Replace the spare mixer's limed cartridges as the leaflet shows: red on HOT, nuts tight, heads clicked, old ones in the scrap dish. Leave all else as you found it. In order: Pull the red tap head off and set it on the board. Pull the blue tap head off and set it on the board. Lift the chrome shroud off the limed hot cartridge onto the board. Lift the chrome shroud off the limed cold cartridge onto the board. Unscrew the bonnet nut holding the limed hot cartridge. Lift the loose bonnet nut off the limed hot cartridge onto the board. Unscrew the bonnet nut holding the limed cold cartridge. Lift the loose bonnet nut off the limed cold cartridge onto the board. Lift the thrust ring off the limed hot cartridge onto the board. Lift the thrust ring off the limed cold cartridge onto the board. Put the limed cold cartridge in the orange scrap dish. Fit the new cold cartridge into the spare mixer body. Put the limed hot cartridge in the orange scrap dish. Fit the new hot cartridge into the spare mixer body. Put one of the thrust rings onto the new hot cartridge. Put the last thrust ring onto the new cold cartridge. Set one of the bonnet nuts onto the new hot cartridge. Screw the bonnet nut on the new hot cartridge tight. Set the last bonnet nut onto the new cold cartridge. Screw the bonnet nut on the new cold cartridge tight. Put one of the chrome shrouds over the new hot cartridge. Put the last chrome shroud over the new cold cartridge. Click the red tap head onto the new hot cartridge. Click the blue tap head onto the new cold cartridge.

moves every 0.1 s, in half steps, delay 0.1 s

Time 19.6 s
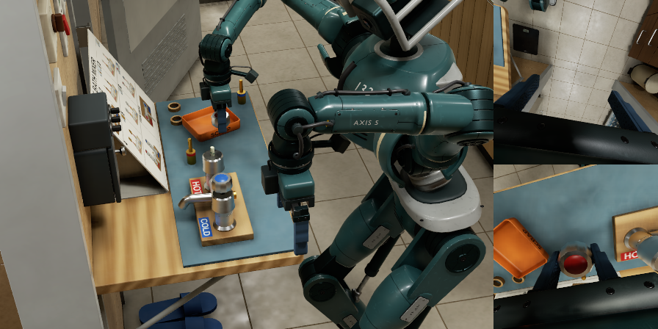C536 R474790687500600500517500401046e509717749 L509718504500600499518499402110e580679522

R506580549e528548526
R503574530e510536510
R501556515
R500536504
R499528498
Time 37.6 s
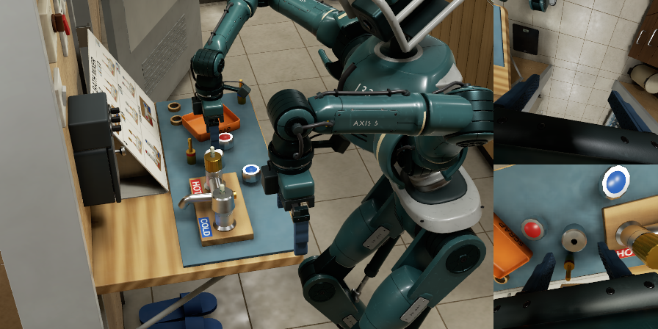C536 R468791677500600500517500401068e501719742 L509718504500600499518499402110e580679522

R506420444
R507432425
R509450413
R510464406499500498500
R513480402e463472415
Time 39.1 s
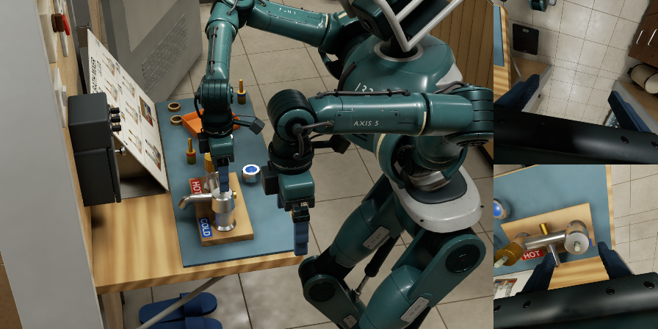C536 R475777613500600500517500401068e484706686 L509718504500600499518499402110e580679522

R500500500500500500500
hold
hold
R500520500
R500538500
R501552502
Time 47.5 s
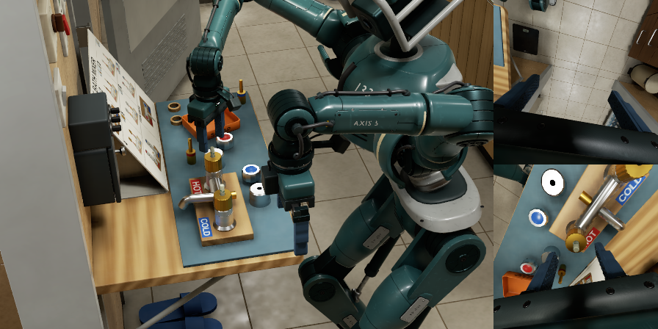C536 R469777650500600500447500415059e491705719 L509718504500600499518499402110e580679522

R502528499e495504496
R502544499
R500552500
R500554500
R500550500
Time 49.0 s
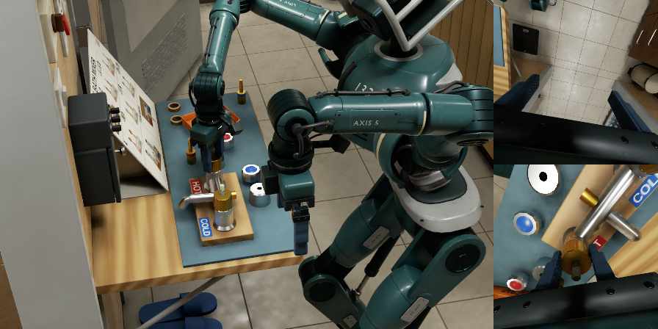C536 R469793650500600500447500415041e488711717 L509718504500600499518499402110e580679522

R500500500500500500490
R500500500500500500490
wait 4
R500500500500456500500e501500502
R500500500500414500500
R500500500500394500500
R500500500500394500500e498508505
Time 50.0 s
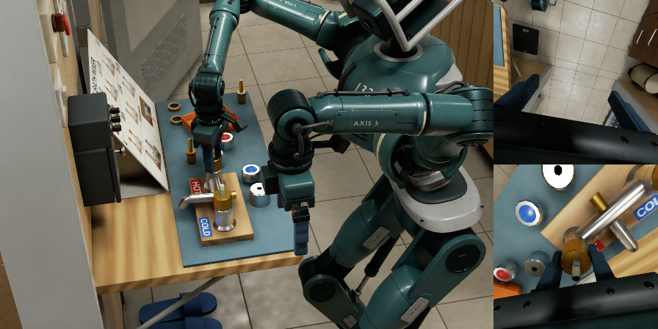C536 R469793650500600500475500403041e488712718 L509718504500600499518499402110e580679522

R500500500500394500500
R500500500501394502500
R500500500501394502500e499508503
R499500498501394502500
R499500498501392502500
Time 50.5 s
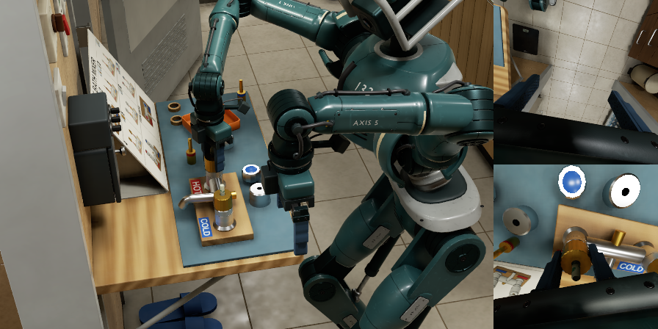C536 R469793650501600500565500424041e487715719 L509718504500600499518499402110e580679522

R499500498501392502500e499506503
R499500498501394502500
R499500498501394502500
R501500497501394502500e499506503
R501500497499394503500
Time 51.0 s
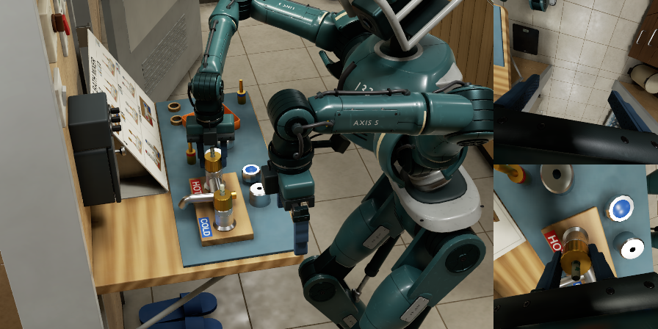C536 R469793650501600501599499511041e487717720 L509718504500600499518499402110e580679522

R502500499498392501500e501502502
R502500499498392501500
R502500499498394501500
R502500499498394501500e500508504
R502500499498394501500
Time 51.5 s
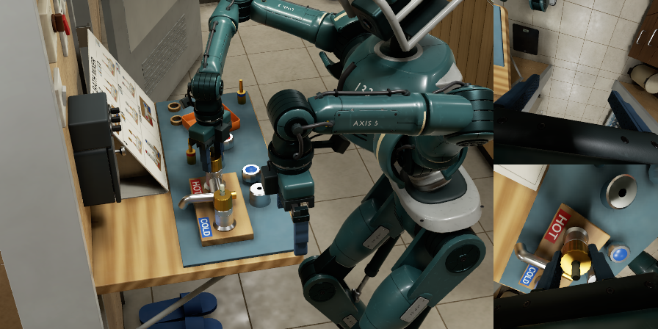C536 R469793650501600501548499588041e487719720 L509718504500600499518499402110e580679522

R502500499498392501500
R502500499498392501500e500504500
R503500501498394501500
R503500501500394500500
R503500501500398500500e500506504
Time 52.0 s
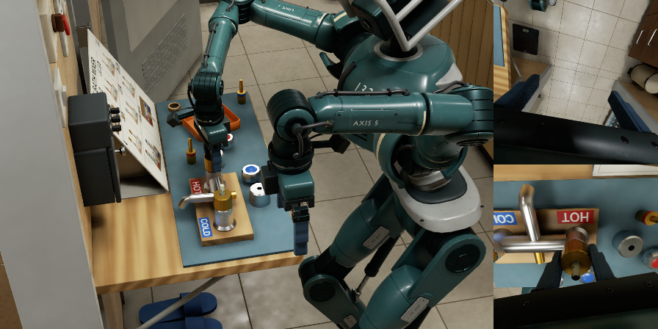C536 R469793650500600500455500589041e486720720 L509718504500600499518499402110e580679522

R503500501500420500500
R501500502501448502512
R501500502501474502500
hold
R500500500500498500500
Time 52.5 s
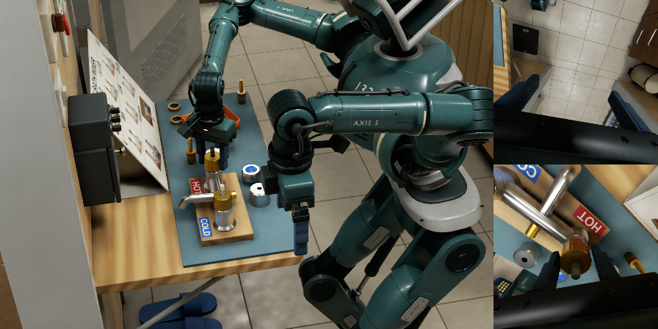C536 R469793650500600501411500546053e486722721 L509718504500600499518499402110e580679522

R500500500500508500500
R500500500500546500500
R500500500499586498500e501492497
R500500500499608498500
R499500498500612500500
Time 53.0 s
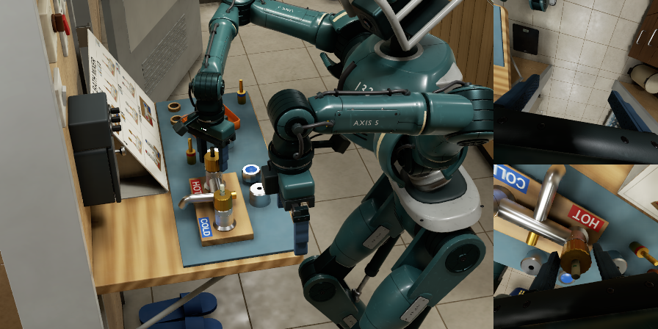C536 R469793650501600501430500571053e486721721 L509718504500600499518499402110e580679522

R500500500500612500500e500492496
R500500500500612500500
R500500500500612500500
R500500500500612500500e501492497
R500500500500612500500
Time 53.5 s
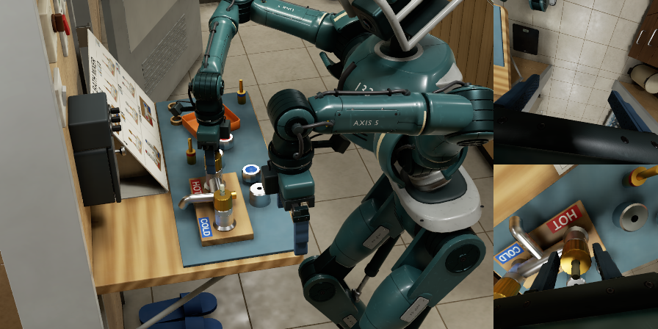C536 R469793650500600501524499597053e487720720 L509718504500600499518499402110e580679522

R500500500500612500500e501490497
R500500500499612498500
R500498500500612500500e501490497
R500500500500614500500
R500500500500612500500e502488499
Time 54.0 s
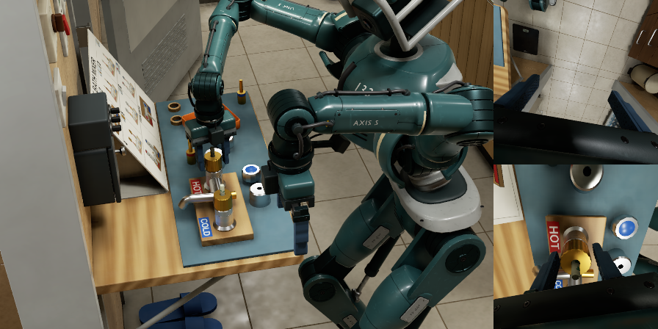C536 R469793650501600501595499530053e487717720 L509718504500600499518499402110e580679522

R500500500499612498500
R500500500500612500500
R500500500500612500500e502486495
R500500500500612500500
R500500500498612501500
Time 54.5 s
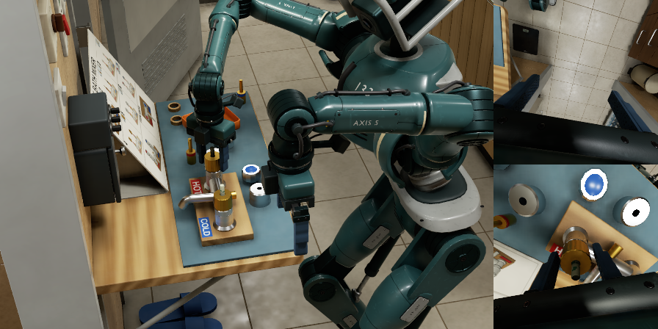C536 R469793650500600501576500434053e487715719 L509718504500600499518499402110e580679522

R500500500500614500500e502490499
R500500500499612498500
R500500500499610498500e503486496
R500500500500612500500
R500498500500612500500
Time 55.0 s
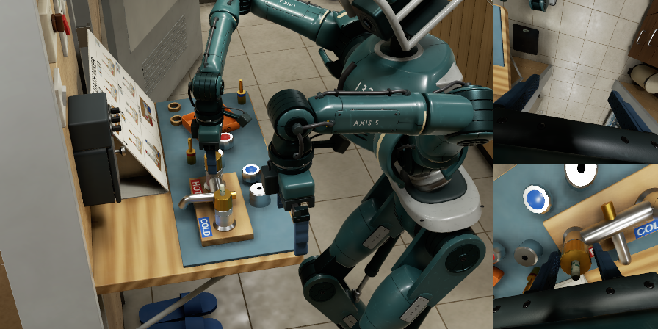C536 R469793650501600500484500401053e487712718 L509718504500600499518499402110e580679522

R502500499498612501500e504486498
R500502500498614501500
R500500500500612500500e502484492
R500500500499606498500
R500500500500566500500
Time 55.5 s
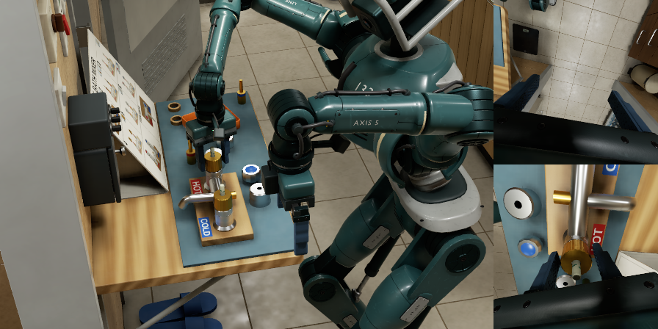C536 R469793650500600500407500463053e488709716 L509718504500600499518499402110e580679522

R500500500500526500500
hold
R500500500500500500460
R500500500500498500460
R500500500500498500460
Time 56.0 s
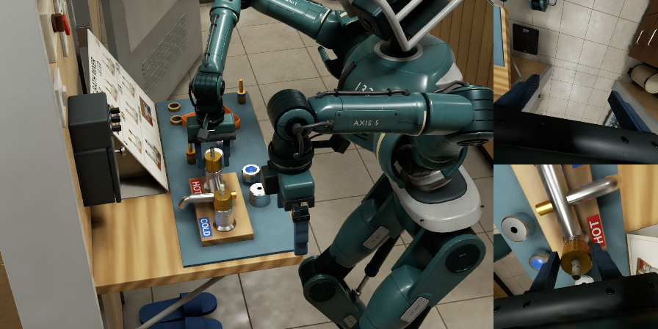C536 R469793650500600500400500492049e488708716 L509718504500600499518499402110e580679522

R500500500500500500460
R500500500500500500490
R500500500500500500490
R500500500500500500490
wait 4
R500500500500456500500e501500502
R500500500500412500500
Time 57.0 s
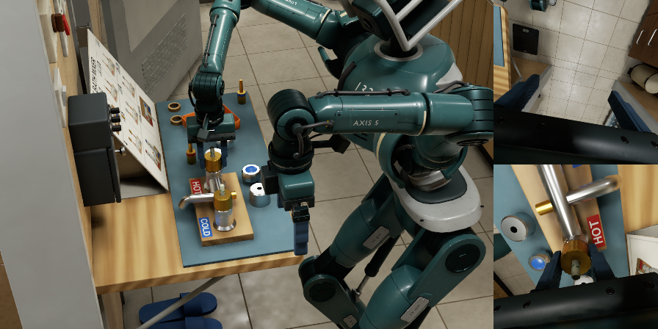C536 R469793650500600500401500488041e488708716 L509718504500600499518499402110e580679522

R500500500500392500500
R500500500500392500500e497512504
R500500500501390502500
R500500500501392502500
R500500500501392502500e498512505
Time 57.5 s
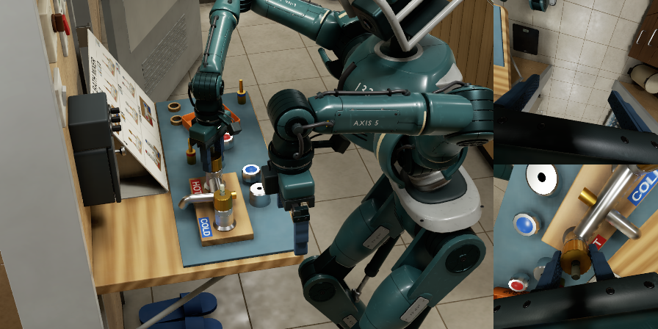C536 R469793650500600500454500411041e488711717 L509718504500600499518499402110e580679522

R500500500501392502500
R500500500501390502500e499508507
R500500500501390502500
R500500500501390502500e499506503
R500500500501390502500
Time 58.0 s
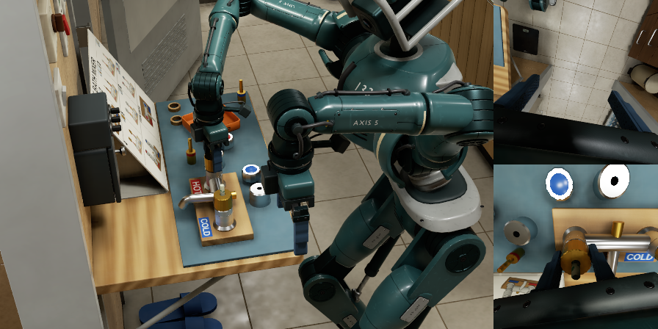C536 R469793650501600500548500412041e487714719 L509718504500600499518499402110e580679522

R500500500501390502500
R500500500501392502500e499506503
R500500500499390503500
R500500500499392503500
R500500500499390503500e500508504
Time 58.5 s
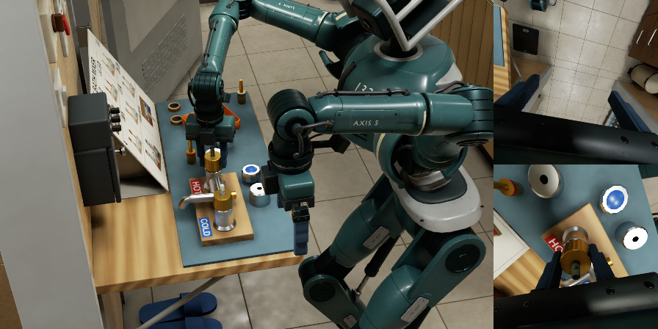C536 R469793650501600500600499493041e487716719 L509718504500600499518499402110e580679522

R500498500501390502500
R500498500501390502500e500500500
R500498500500392500500
R500498500500390500500
R500498500499392503500e500508504
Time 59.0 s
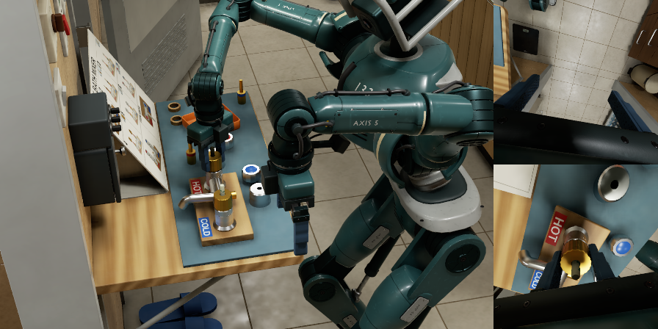C536 R469793650501600501560499580041e487718720 L509718504500600499518499402110e580679522

R500498500499392503500
R500498500499390503500e501502502
R500498500500392500500
R500498500500390500500
R500498500500392500500e500502500
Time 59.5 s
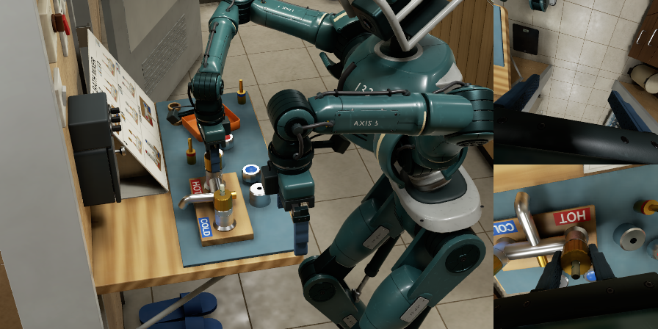C536 R469793650501600501467500594041e486720720 L509718504500600499518499402110e580679522

R500498500498394501500
R500498500498418501500
R500498500501446502512
R500500500500472500500
hold
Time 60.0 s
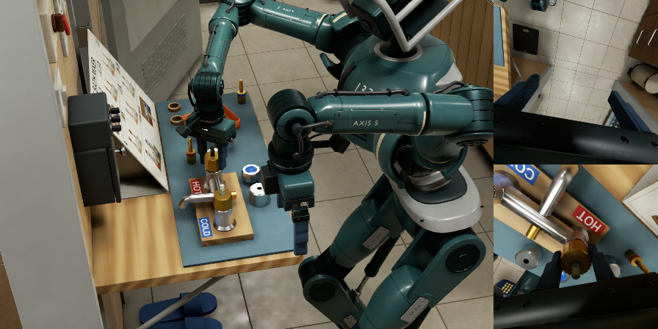C536 R469793650501600501412500548046e486722721 L509718504500600499518499402110e580679522

hold
R500500500499508503500
R500500500499546503500e501490497
R500500500500588500500
R502500499499608498500
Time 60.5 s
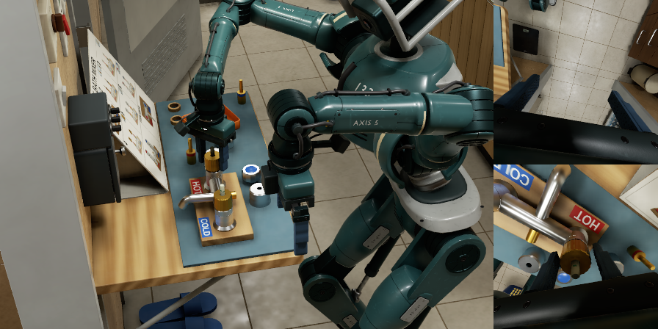C536 R469793650500600500424500565053e487721721 L509718504500600499518499402110e580679522

R501500502499612498500e501492497
R501500502500612500500
R500500500500612500500
R501500497500612500500
R500500500499612498500e501490497
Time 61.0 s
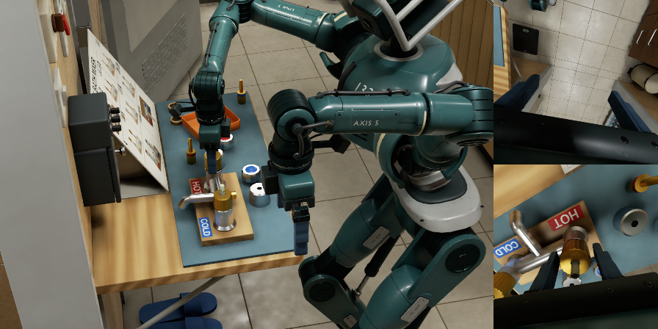C536 R469793650500600500516500599053e487720720 L509718504500600499518499402110e580679522

R500500500499612498500
R500500500500612500500
R500500500500612500500e501492497
R500500500500610500500
R500498500500612500500
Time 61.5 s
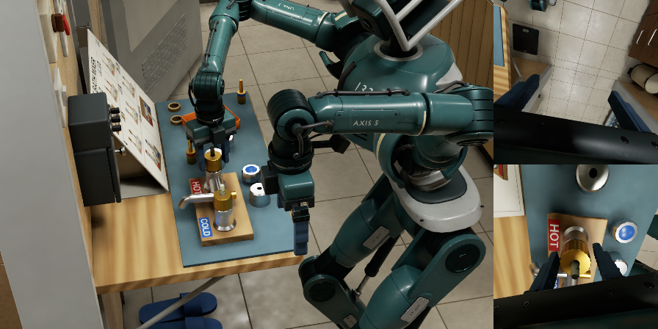C536 R469793650500600500592500539053e487718720 L509718504500600499518499402110e580679522

R500500500499614498500e502490499
R500500500499612498500
R500500500500612500500
R500500500500612500500e502486495
R500500500500610500500
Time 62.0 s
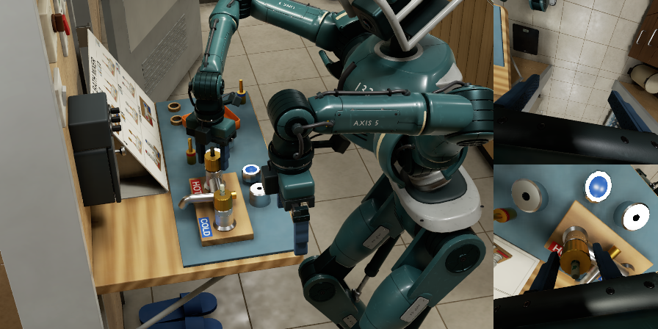C536 R469793650500600500581500441053e487716719 L509718504500600499518499402110e580679522

R500500500499612498500
R500500500499614498500e502492499
R500500500500614500500
R500500500500612500500e503484496
R500500500500612500500
